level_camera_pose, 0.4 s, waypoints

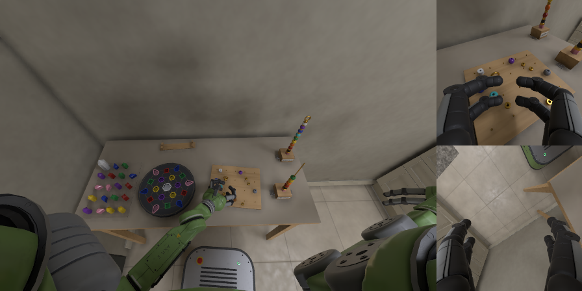R 647 593 158, 0 100 0, -83 0 56, 126, tips 18 -74 147, 18 74 147, -18 74 147, -18 -74 147. L 36 740 301, 48 52 70, 82 0 -57, 19, tips 18 18 131, 18 -18 131, -18 -18 131, -18 18 131. Base. Camera 812, 0 81 58, 100 0 0
R662648289500600500417500556126t500500500i500500500m500500500r500500500 L509685325548552570582500443019t500500500i500500500m500500500r500500500 B500500500

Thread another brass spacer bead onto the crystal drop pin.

L508696325547553570583500444019t500499499r500499500
